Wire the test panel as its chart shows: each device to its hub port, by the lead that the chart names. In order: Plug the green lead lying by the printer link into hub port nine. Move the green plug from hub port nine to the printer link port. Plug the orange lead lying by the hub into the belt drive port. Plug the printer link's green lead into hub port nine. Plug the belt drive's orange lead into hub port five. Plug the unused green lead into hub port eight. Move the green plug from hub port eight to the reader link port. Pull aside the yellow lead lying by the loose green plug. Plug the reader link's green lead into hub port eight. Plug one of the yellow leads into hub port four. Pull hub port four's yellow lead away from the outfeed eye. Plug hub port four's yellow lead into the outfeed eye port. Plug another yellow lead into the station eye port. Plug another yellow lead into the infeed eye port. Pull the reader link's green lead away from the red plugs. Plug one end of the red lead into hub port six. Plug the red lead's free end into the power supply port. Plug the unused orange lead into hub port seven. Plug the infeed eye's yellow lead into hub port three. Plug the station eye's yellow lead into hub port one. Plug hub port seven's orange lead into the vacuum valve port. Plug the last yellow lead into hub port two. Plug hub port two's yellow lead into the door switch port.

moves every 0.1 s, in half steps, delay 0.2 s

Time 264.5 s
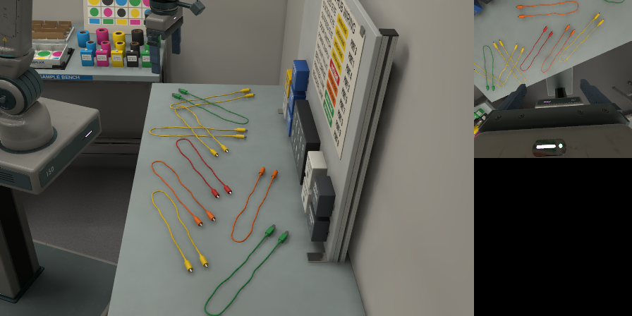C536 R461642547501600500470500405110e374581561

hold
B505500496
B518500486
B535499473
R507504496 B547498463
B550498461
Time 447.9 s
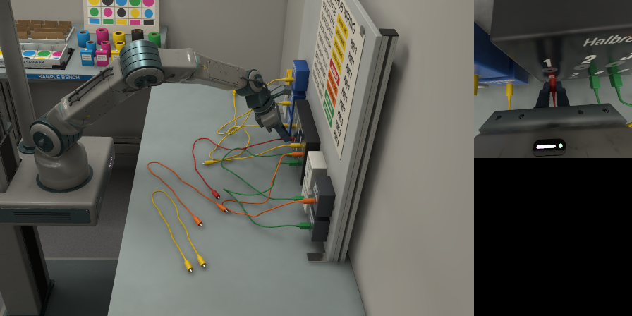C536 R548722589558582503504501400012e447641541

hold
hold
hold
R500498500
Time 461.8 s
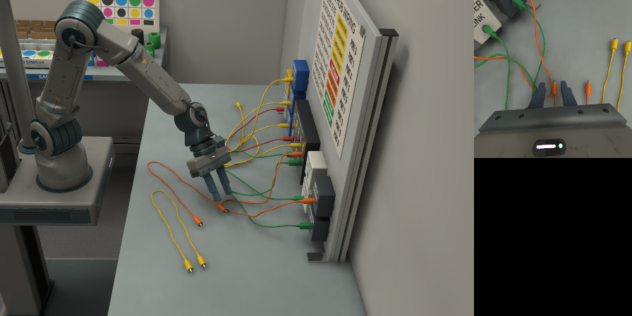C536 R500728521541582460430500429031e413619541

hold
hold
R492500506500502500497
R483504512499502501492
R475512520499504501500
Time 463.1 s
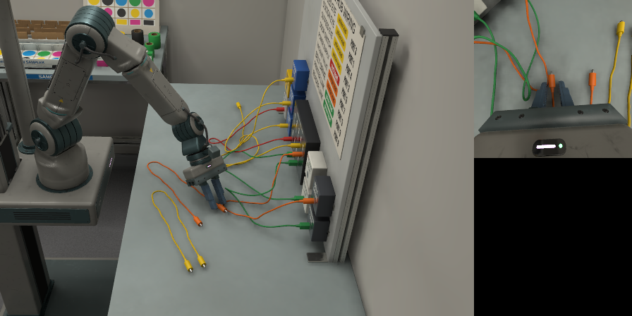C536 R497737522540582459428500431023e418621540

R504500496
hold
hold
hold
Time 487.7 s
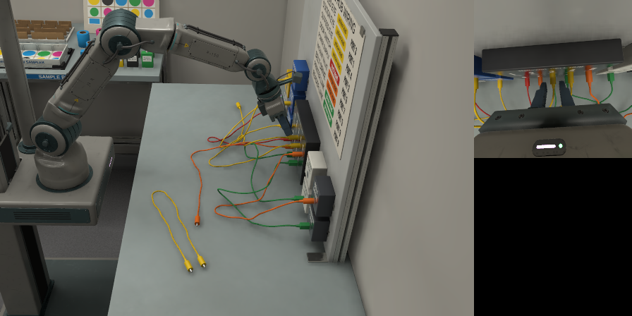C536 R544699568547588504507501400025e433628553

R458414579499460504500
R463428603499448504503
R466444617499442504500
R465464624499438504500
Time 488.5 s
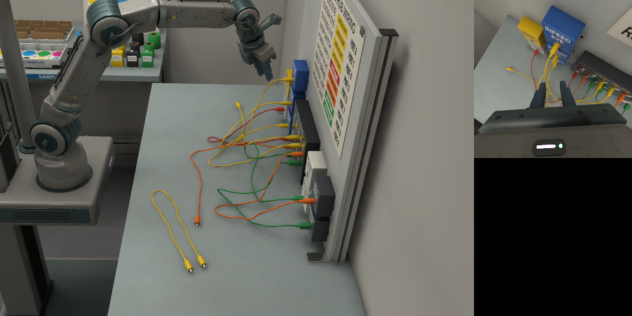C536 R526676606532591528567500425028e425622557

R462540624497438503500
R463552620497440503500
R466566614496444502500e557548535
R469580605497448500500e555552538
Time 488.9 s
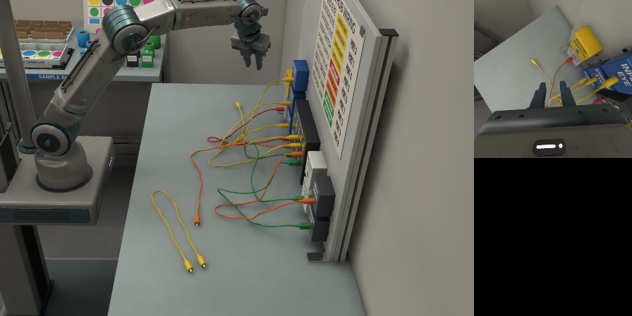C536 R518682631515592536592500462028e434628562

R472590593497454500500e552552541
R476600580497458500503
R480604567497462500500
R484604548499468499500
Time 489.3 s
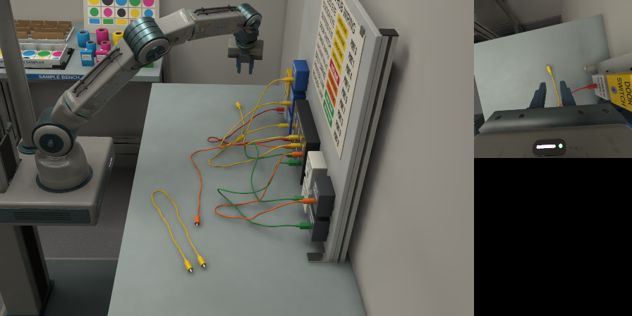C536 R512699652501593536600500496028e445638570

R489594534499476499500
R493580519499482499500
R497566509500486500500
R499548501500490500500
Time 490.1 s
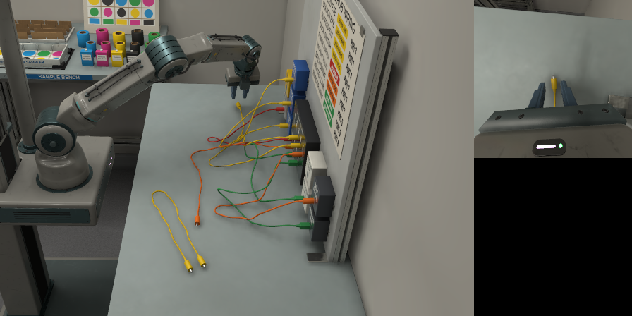C536 R509728662492594534597500523031e457653578

R500500500
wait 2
R501512499500500500497
R501524499
R501532499
R500530500500502500500
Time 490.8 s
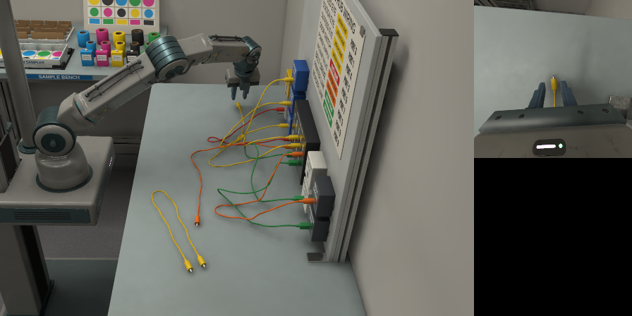C536 R509729662492594534597500524028e457654578

R500526500
R500520500
R500512500
R499506499500500500472
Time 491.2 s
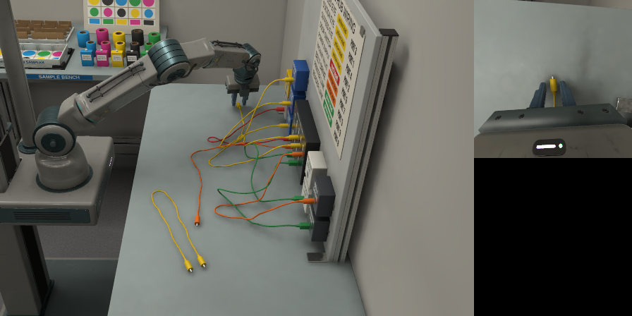C536 R510735662492594534597500523028e458656579

hold
R501500499
hold
R500498500
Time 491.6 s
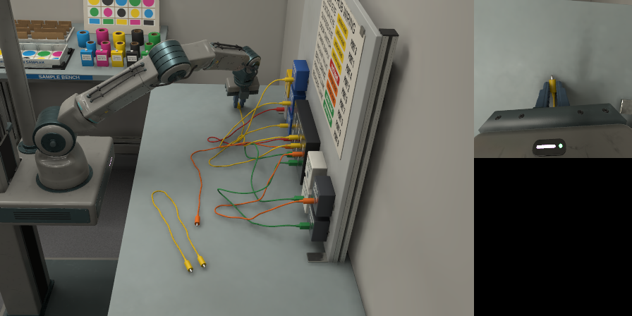C536 R509737662492594534597500523013e459657579

R500490500
R500476500500502500500
R500454500500504500500
R499432499500506500500
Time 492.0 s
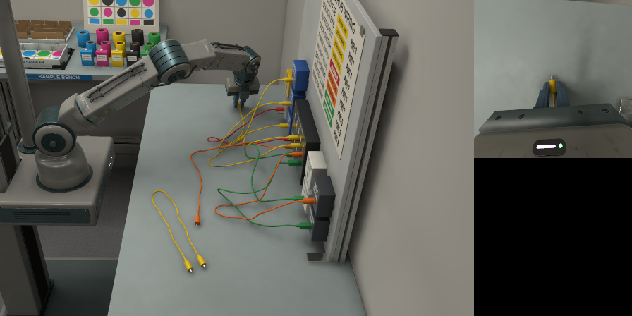C536 R510736662492594534597500523013e459657579

R497404497500510500500
R494386494500514500500
R486374489500518500500
R473378479500522500500
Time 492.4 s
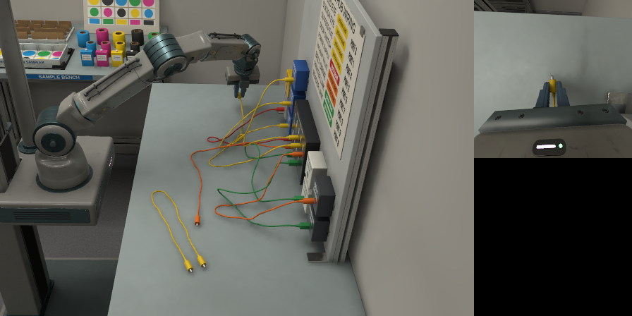C536 R510724662494594534598500518013e455651578

R451396459500532500500
R429422438500542500500
R419458411500554500500
R424488394499562501500
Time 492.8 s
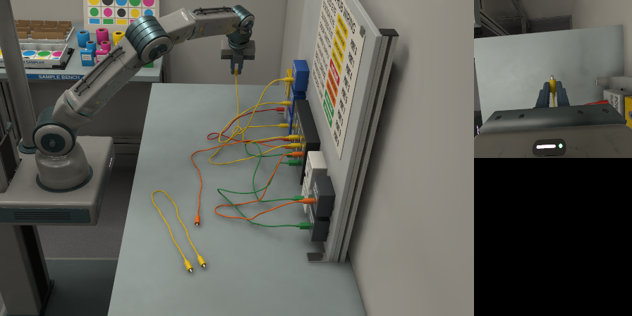C536 R504700657500594535600500502013e443636574

R451508381499568501500
R480510379499572501500
R508510378499572501500
R527508379499572501500
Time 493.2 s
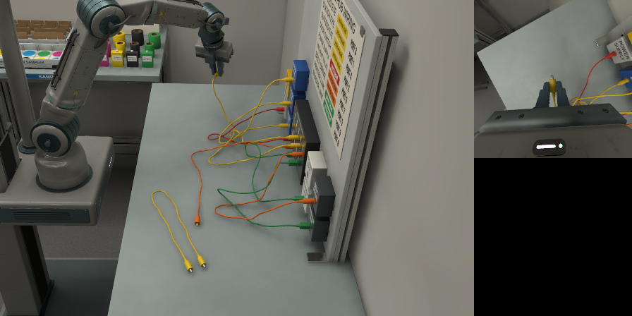C536 R490695637514594532592499460013e416618564

R551510380499572501500
R571510385497570500500
R594510399497564500500
R610508414499556499500
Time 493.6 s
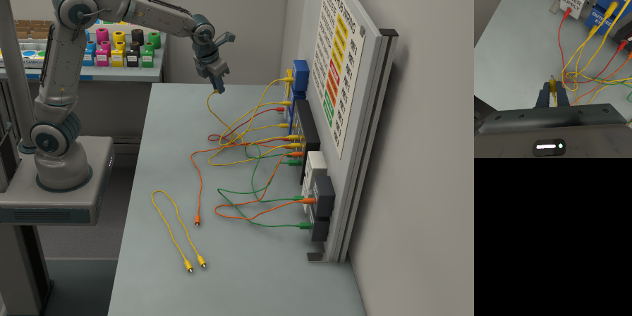C536 R495697612527594521560500420013e405614562

R620514432499546499500e590538489
R619518448499538499500
R608524465499528499500
R593526481499520499500
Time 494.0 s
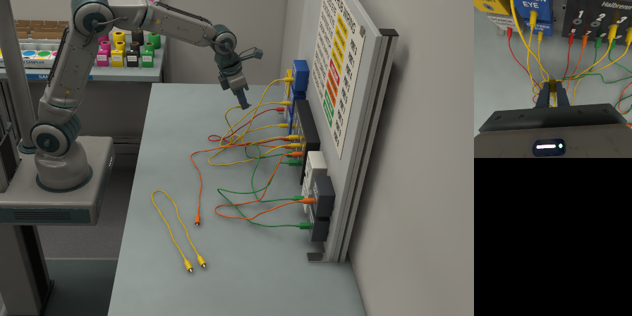C536 R516699594533594508524500403013e418619560

R571524493499514499500
R552520500501508499500
R534514502501504499500
R521508501
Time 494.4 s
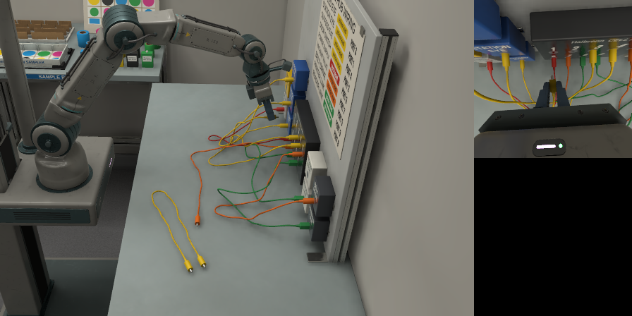C536 R535704589534594502508499400013e434628561

R510504501
hold
hold
R500500500500502500500
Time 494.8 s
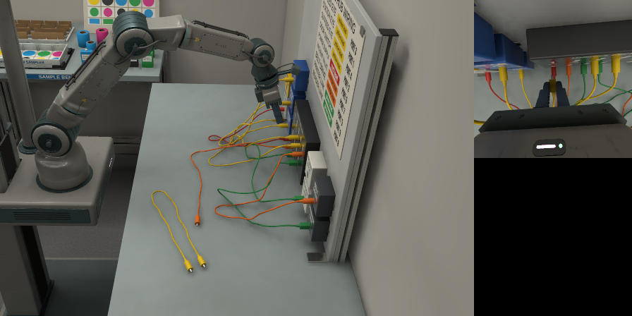C536 R540706589534594502506500400013e439632562

hold
hold
hold
hold
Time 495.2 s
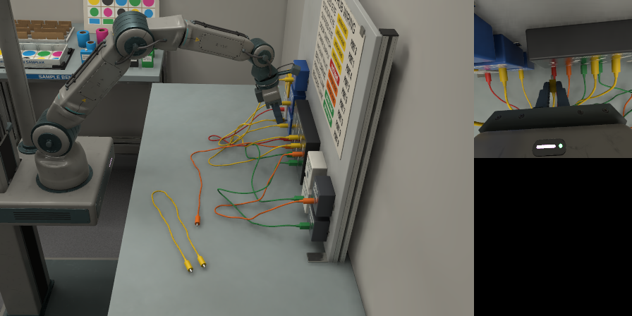C536 R540706589534594502505500400013e439632562

hold
R507502498500500503500
R514504497500502506500
R520504497500502506500
R518504498500502506500
R514500500
R511500500
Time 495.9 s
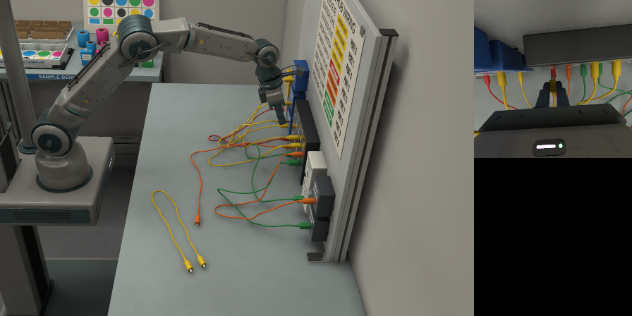C536 R543707589532595501504500400013e442634562

R508500500
R510500498
R513500498
R513500501
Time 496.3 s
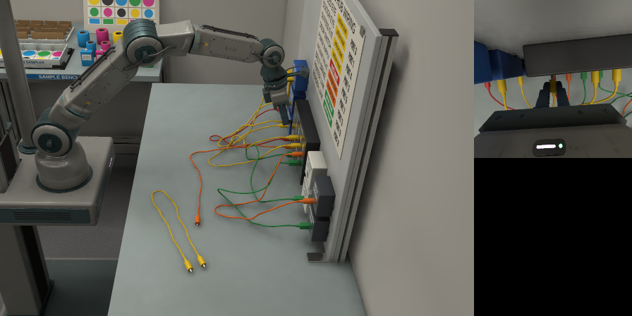C536 R545707589530595501503500400013e445637563

hold
R510502501
R507502501
hold
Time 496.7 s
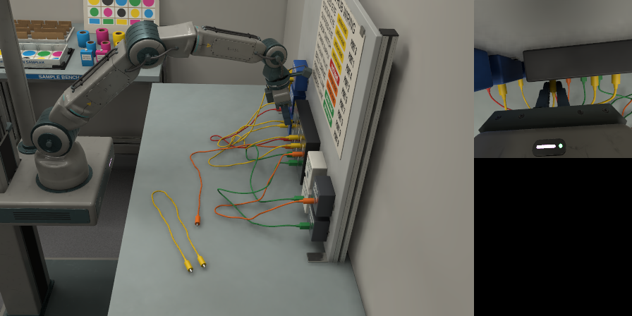C536 R547707589530595501503500400013e446638563

R507502501
R513504501
R518504501
R521506501
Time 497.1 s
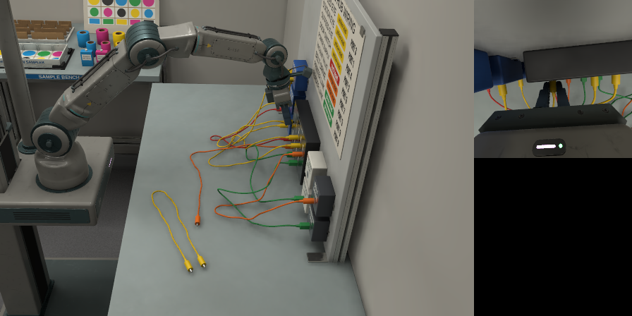C536 R547707589530596501503500400013e447639563

R523506502
hold
R513504501
R504504501
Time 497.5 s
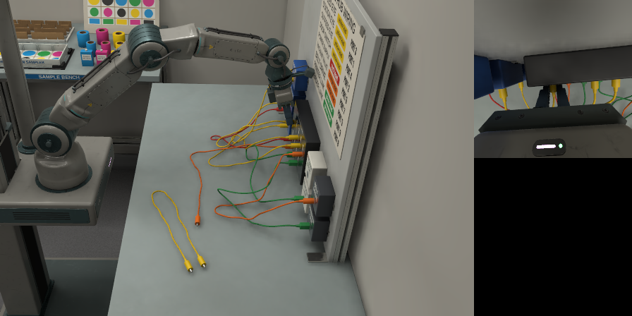C536 R548707589529596501504500400013e448640564

R496502502
R494502500
hold
hold
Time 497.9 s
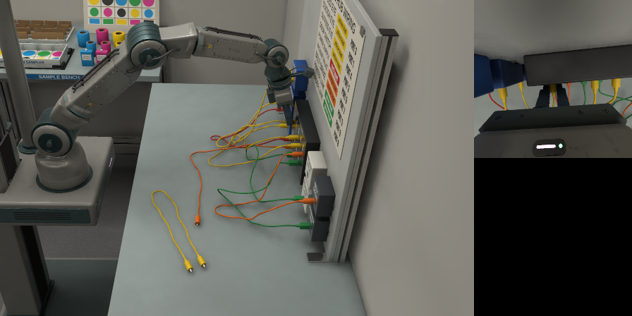C536 R548707589531595501503500400013e447639563

R494500500500500500512
hold
hold
R500500500
R500500500
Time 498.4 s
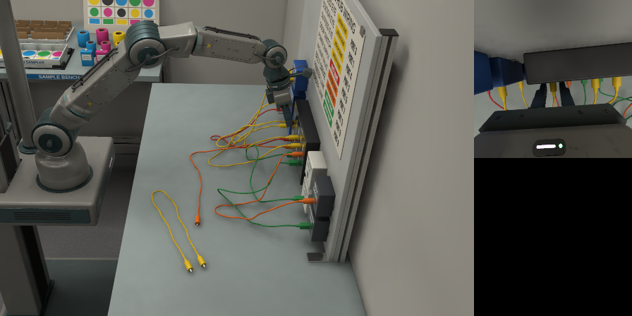C536 R547707589531595501504500400025e446638563

R496490499
R489478500
R476458496500502500500
R463444490500506500500
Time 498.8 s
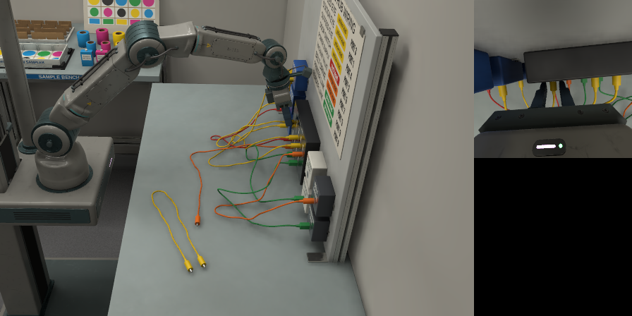C536 R547707589531595501504500400025e446638563

R443444462500518497500
R426460432500534494500
R417488407497548492500
R418510394496556490503
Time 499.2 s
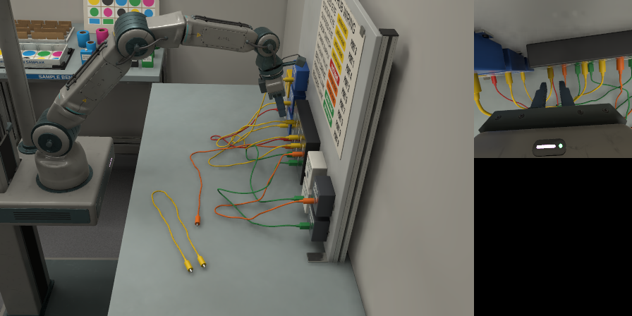C536 R540697586532595500498500400025e437630562

R421524389496558490500
R421524386496560490500
R419524384494560492500
R420524387491560492500
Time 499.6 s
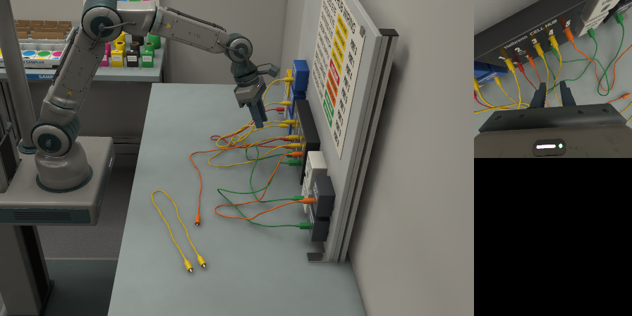C536 R524698566536592486462500407028e419619561

R420524387490560493500
R420524387490560493500
R421524386490560493500
R421526389489558495503
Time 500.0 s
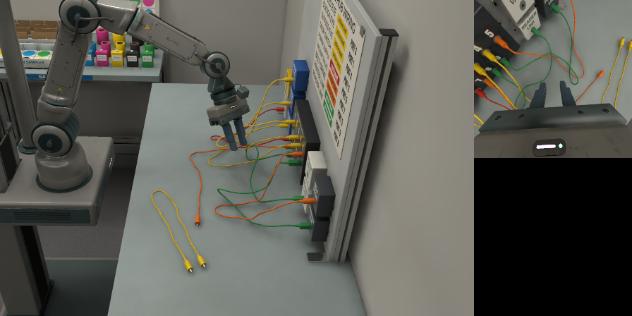C536 R507703542532589467427500431028e409615561

R427536394489558497500
R431548404489556497500
R447562425490546499500e541514486
R463570449492536500500
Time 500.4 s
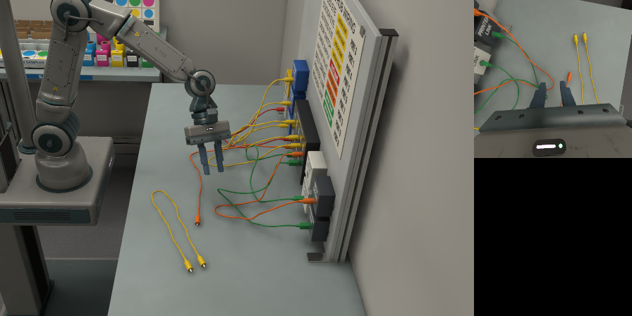C536 R491709519518585451406500466028e406615559

R482568472494524500500
R494558489497514500500
R496538499499508499500
R497522500
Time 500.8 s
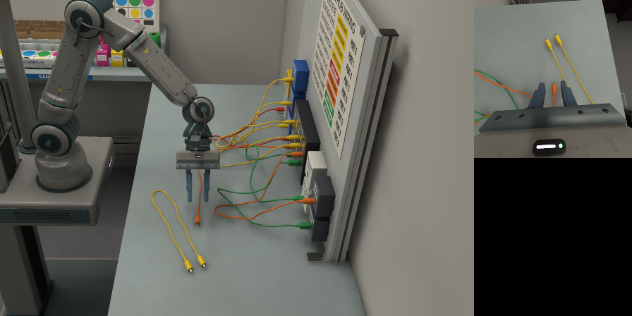C536 R483722508504582443400500493031e416618558

R500510500
hold
hold
hold
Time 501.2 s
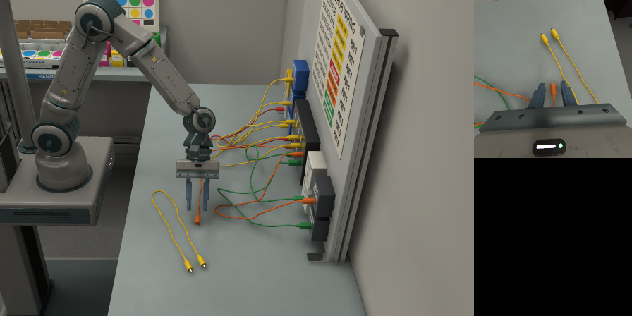C536 R483728507502582443400500497031e420620558

hold
R501514501499502501497
R503528503
R503536503499502501500
R501534501499502499500
R501530501
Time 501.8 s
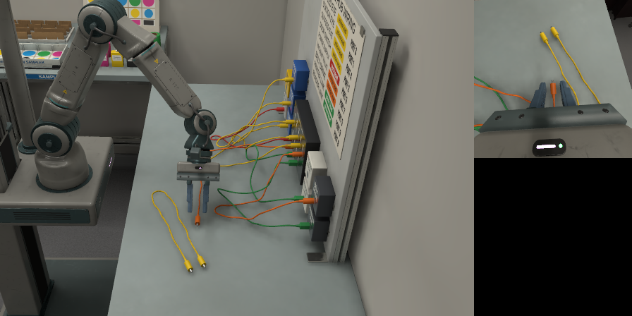C536 R483730508501582442400499497028e423621558

R501522501
R499512501
R499506499500500500472
hold
